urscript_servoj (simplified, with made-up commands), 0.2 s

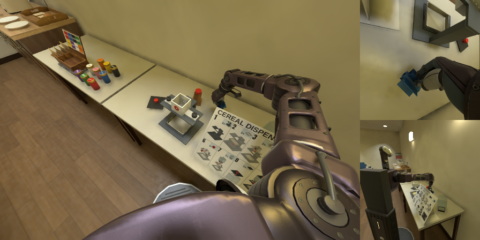R joints 81 52 -107 63 101 -54 -80, 542 -384 95, 13 -52 -85, 13 85 -50, 0, tips 13 36 104, 20 46 105, 5 45 105, -8 33 50, -18 33 45. Torso joints 692. Base. Camera 120 -21 642, 54 -14 -83, -25 -97 0
servoj([1.4162, 0.9111, -1.8749, 1.0978, 1.7660, -0.9501, -1.3937])
rq_move(255)
set_thumb([0.013, 0.036, 0.104])
set_index([0.020, 0.046, 0.105])
set_middle([0.005, 0.045, 0.105])
set_ring([-0.008, 0.033, 0.050])
set_little([-0.018, 0.033, 0.045])
set_torso([0.692])
set_base([0.000, 0.000, 0.0000])

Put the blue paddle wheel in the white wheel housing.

servoj([1.4193, 0.9118, -1.8726, 1.0982, 1.7658, -0.9564, -1.3928])
set_thumb([0.015, 0.057, 0.094])
set_index([0.018, 0.035, 0.101])
set_middle([0.004, 0.034, 0.099])
set_ring([-0.008, 0.034, 0.049])
set_little([-0.018, 0.033, 0.044])
